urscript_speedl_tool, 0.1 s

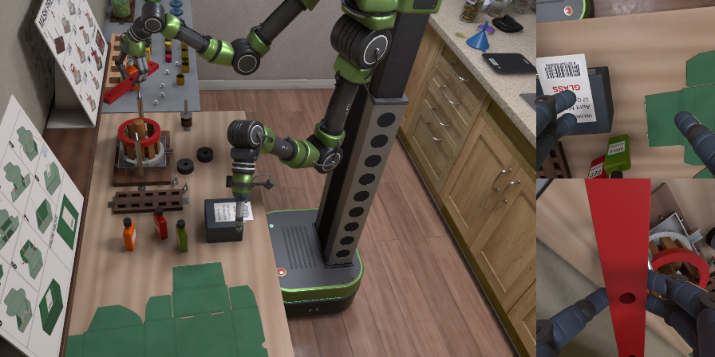R -386 918 1394, -10 96 -25, 91 -1 -41, 28, tips 0 -21 144, 12 24 146, -12 23 146. L 10 993 884, 0 100 0, -2 0 -100, 90, tips 0 54 146, 12 -53 147, -12 -52 146. Base. Camera 1170, 6 69 72, 100 -9 0

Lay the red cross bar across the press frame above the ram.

speedl(in_tool([-0.202, 0.117, 0.053, -0.29, 0.03, -1.07]), a=5) # right
rq_move(229) # right
set_thumb([0.000, 0.000, 0.000]) # right
set_index([0.000, 0.000, 0.000]) # right
set_middle([0.000, 0.000, 0.000]) # right
speedl(in_tool([0.000, 0.000, 0.000, 0.00, 0.00, 0.00]), a=5) # left
rq_move(72) # left
set_thumb([0.000, 0.000, 0.000]) # left
set_index([0.000, 0.000, 0.000]) # left
set_middle([0.000, 0.000, 0.000]) # left
set_base([0.000, 0.000, 0.00])
